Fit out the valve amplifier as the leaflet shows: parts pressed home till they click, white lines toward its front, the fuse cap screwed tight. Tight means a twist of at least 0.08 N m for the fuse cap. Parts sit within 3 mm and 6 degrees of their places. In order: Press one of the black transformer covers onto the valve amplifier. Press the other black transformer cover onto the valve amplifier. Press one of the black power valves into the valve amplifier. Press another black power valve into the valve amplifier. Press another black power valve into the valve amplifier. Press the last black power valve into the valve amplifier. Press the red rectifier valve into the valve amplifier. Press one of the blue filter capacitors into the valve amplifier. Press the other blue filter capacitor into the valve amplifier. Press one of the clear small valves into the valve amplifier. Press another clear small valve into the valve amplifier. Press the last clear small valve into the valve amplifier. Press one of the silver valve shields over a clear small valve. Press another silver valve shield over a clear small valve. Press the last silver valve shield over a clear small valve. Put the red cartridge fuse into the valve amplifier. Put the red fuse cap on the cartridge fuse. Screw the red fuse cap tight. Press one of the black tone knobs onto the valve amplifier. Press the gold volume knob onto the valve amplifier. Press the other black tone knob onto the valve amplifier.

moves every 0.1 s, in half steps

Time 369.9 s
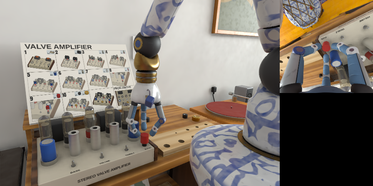C514 R505560371499600498410500545033t500476647i521512647m479512646e547433336

R501530497504500498500
R502524495t500503500i497498500m502499500
R502512495t500505500i495497500m504498500
R501504497498500501500
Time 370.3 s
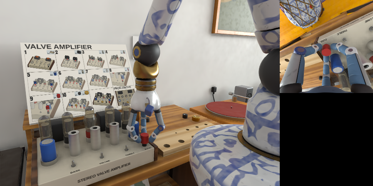C514 R505566371500600499410501544027t500479647i518510647m481511646e542436335

R501500497496500502500t500505500i495497500m504498500
R501498497t500505500i495497500m504498500
Rt500500499i495497500m500501500
Rt500507497i491495495m508496496
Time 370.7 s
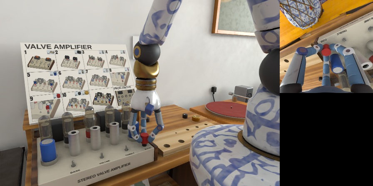C514 R505565371499600497410501544023t500480647i515509648m482510647e542436336

R501500497502506499500t500519489i476486483m524487485
R501500497502538499500t500525486i471484477m529483479
R501498497500564500500t500523487i472484479m528484481
R501498497500546500500i471486479m526484481
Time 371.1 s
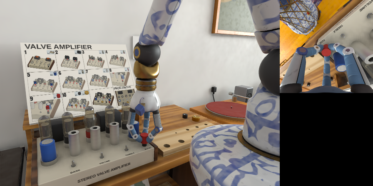C514 R505566371499600497428501569018t500483646i516505646m486511645e542436334

R501498497500516500500m524482482
Ri469490479m523481482
Rt500525485i466488475m526478478
Rt500527483i463487471m529476475
Rt500530480i460485466m532475470
R501496497
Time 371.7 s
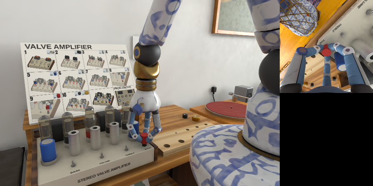C514 R505566371499600497429501571018t500483645i515505646m486511645e541436334

Ri460486467m531474470
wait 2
R501496497500524500500
R501496497499544498500
R501496497499532498500i459487467m531473470
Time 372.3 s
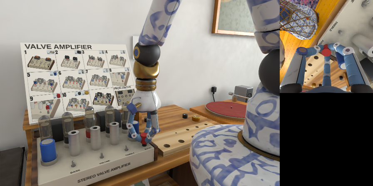C514 R505566371499600497444502583017t500483645i515505646m486511645e541437333

R501496497502512499500
hold
Rt501529481i459488467m530472470
hold
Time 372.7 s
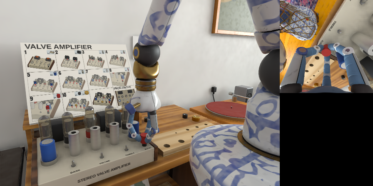C514 R505566371499600498446502584017t500483645i515505646m486510645e540437332

hold
R501496497500514500500
R501496497500524500500
R501496497500518500500t501529481i459489466m530471469
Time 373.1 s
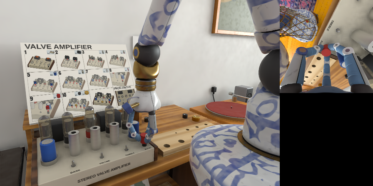C514 R505566371499600497455502589017t500483645i515505646m486510645e540437332

hold
hold
R503496497500506500500
R503494497500512500500
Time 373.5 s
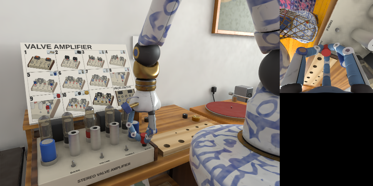C514 R505566371499600497458502591017t500483645i515505646m486510645e540437332

Rt501529481i459490467m530470469
hold
hold
R503496497500482500500t501529481i458491467m530469468e475514513
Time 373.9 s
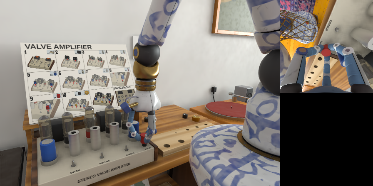C514 R505566371499600497458502591017t500483645i514505646m485510645e540437332

R503496497500462500500t501523487i465490475m527476476
R503494497501472502500t500508496i488497494m510491494
R504496498t500499500i502498500m502501500
R504496498t500499500i503499500m501502500
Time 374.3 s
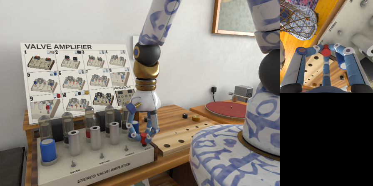C514 R505566371499600497443502582021t500481646i516507646m483510646e541437333

Rt500499500
Rt500499499i501500499m500501499
Rt500498499i502501499m499502499
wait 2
Rt500499501i503503501m499500501
Rt500499501i502503501m498499501
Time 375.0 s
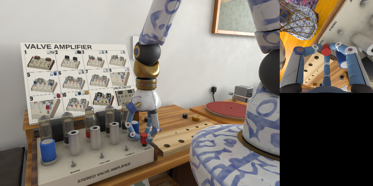C514 R505565371499600497444502583027t500478645i519508646m482513645e541436333

Rt500498501i502503501
Ri501502500
Ri500502500m499500500
hold
Ri500501500
hold
hold
R501500497
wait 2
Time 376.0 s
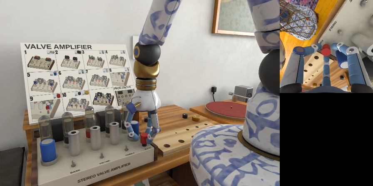C514 R505565371499600497444502583031t500476646i521512646m480512646e541437333

R503486497
R503468497t500498500i501501500m499501500
R504450500
R509442507
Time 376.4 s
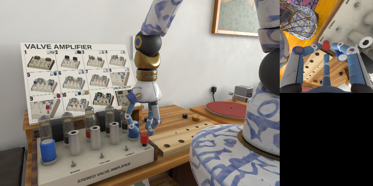C514 R505559372498600497444502583033t500475646i521512646m479512646e546434332

R521448524501504497500
R534462545501508497500
R545484566501514497500
R555502581502518499500
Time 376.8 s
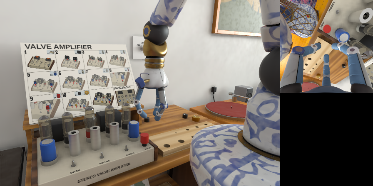C514 R513552384499600497450502587034t500475646i522513646m479513646e553431336

R559514586504522498500e435528542
R559518586503526497500e425536548
R558520587503526497500e426540561
R558522587502526499500e433544573
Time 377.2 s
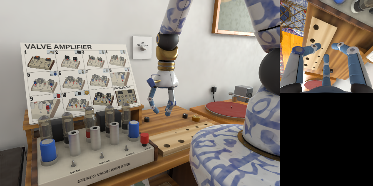C514 R524555402500600498465502594034t500475646i522513646m479513646e546434344

R558522587502528499500
R558522587504526498500
R558520587504526498500
R558520587504526498500
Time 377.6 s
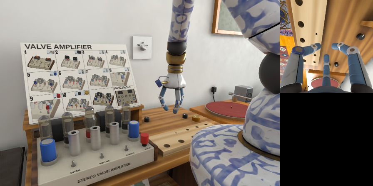C514 R537561424500600498488502599034t500475646i522513646m479513646e539441359

R558522587504526498500
R558522587504526500500e474568595
R558522587504526500500
R557522585503524501500
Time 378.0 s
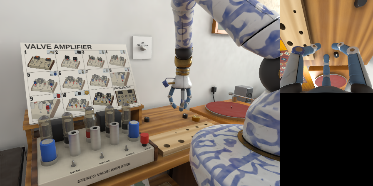C514 R549566444500600499507501600034t500475646i522513646m479513646e537451376

R554522584502520499500
R551522576504516498500
R540528559504510500500
R528532541503506501500
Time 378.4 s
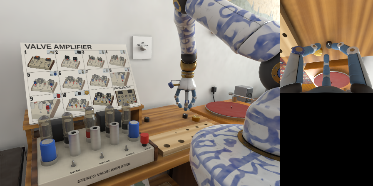C514 R559572460500600499518501598034t500475646i522513646m479513646e540461391

R515530522
R505522507
R500512500
hold
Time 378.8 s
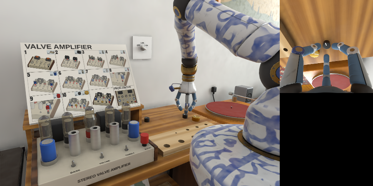C514 R560576462500600500518500598034t500475646i522513646m479513646e542465395

R500502496
hold
hold
hold
R502510499502496499500
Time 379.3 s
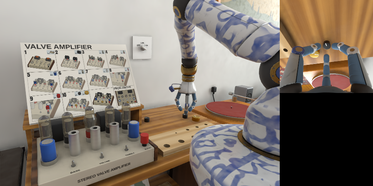C514 R560576462500600500518500598034t500475646i522513646m479513646e541465395

R502518499502494499500
R502522499500496500500e490544524
R504522498e490546524
R503520497e492542523
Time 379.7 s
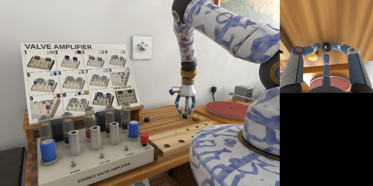C514 R560581462500600500515500599034t500475646i522513646m479513646e541468396

R503516497t500502500i498499500m502499500
R501510497t500504500i496497500m503497500
R501506497m503497500
Rt500504500i496497500m504498500
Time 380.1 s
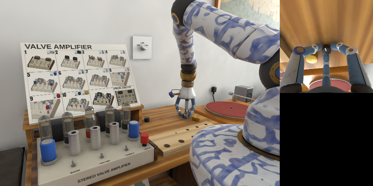C514 R560583462500600500515500599028t500478646i519511647m481511646e541469397

R503502497t500504500i496498500m504498500
Rt500504500i496498500m504498500
Rt500504500i499500500m500501500
Rt500504498i493496497m507496497
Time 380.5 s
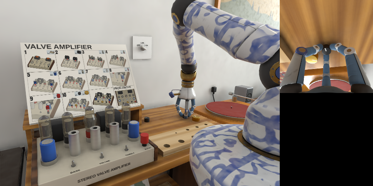C514 R560583462500600500515500599023t500481647i517509647m483510647e541469397

Rt500513493i481489489m519489489
Rt500521488i471483479m529483480
Rt500523486i470483477m529483478
R501494497t500522487i470485478
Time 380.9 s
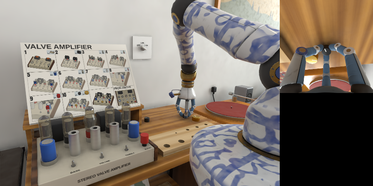C514 R560583462500600500515500599018t500483645i515507646m485509646e541469397

R501484497i471485479
R499472492500498500500
R495460483500496500500t500521488i471485479
R486454467500494500500
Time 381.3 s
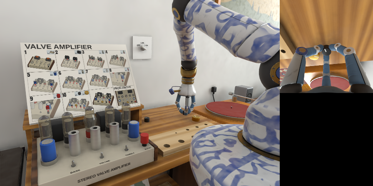C514 R559577461500600500514500599018t500483645i515507645m485509646e541465394

R477454445500488500500
R468460427500480500500
R461468417500472500500e477472449
R458476409500466500500
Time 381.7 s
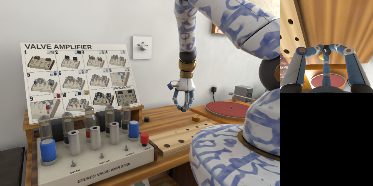C514 R554569449500600501503499600018t500483645i515507645m485509646e539453381

R455480406499464498500
R455480406497462499500
R455482406497460499500i470486479
R453482407497460499500
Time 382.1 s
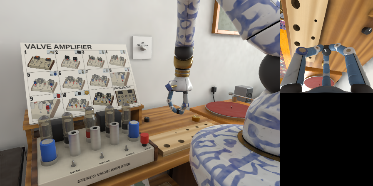C514 R543564426500600501471499596018t500483645i515507645m485509646e542442365

R449480409500462500500
R445478410500462500500e491490452
R444478411499460498500
R441478414499460498500
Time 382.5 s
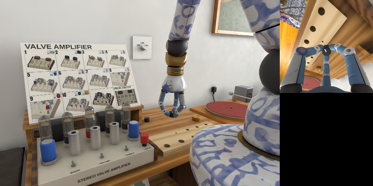C514 R531560406500600501444499583018t500483645i515508645m485509646e546435349

R438478418498462501500
R436478418498462501500
R432476420499462498500
R429476423500462500500
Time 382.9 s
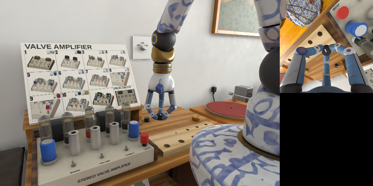C514 R517555389501600501422500563018t500483645i515508645m485509646e552431340

R428476426498462501500
R429480428498464501500
R426486427500470500500e450520479
R434500434500478500500i470487479e440526480
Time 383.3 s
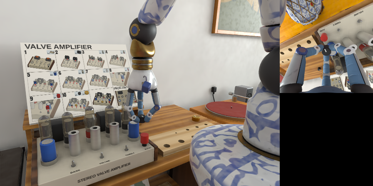C514 R501551374501600501408500540018t500483645i515508645m485509646e551432334

R447518446498486501500
R465536463499492503500
R482546482
R494544492
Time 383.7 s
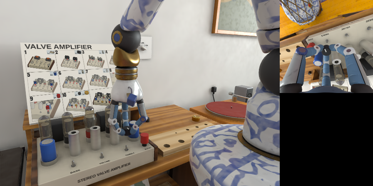C514 R492558365500600500405500533018t500483645i514508645m485509646e542436330

R500532496500500500500
R504520498
R502512499
R501506497
